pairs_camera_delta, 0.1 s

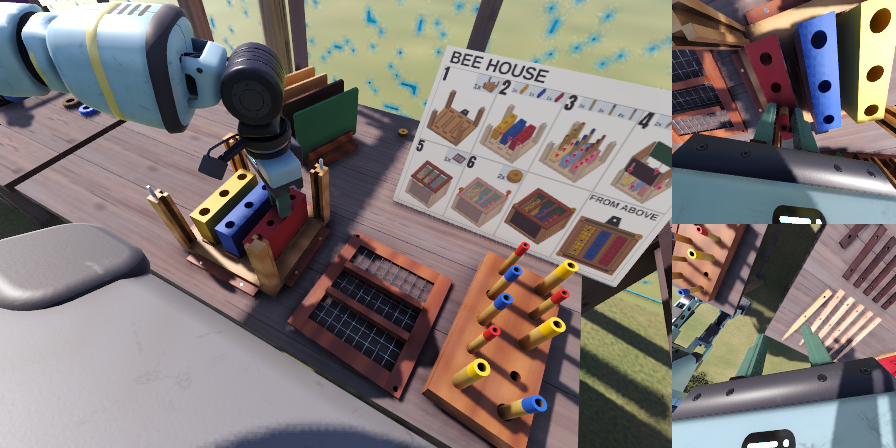R 475 90 155, 0 62 78, 96 -21 17, 48. L -96 -34 512, 0 62 78, -53 -66 53, 23. Base. Head 29 52. Camera 479, 0 -62 -78

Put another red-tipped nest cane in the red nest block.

R: position x=+0 y=+0 z=+0 | L: position x=+0 y=-5 z=-6 | base forward=+0 left=+0 turn_left=+0.0
